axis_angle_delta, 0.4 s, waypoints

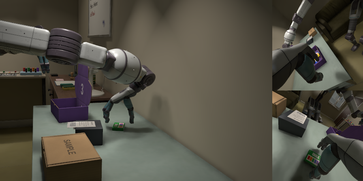R 777 -423 46, 1 1 -100, -70 71 0, 101, tips 21 -3 153, 30 118 155, 6 119 155. L 656 179 239, 13 -4 -99, 31 95 0, 50, tips 21 -23 153, 29 -93 155, 6 -93 154. Base. Camera 10 -1364 416, 67 72 -18, 74 -67 4

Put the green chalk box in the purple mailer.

right position: 0.0 -0.1 -1.0; gripper: 7.7; thumb: 0.0 1.3 0.0; index: 0.0 -1.3 0.0; middle: 0.0 -0.9 0.0
left position: 0.0 0.0 0.0; gripper: 5.0; thumb: 0.0 0.0 0.0; index: 0.0 0.0 0.0; middle: 0.0 0.0 0.0
base: 0.0 0.0 0.0
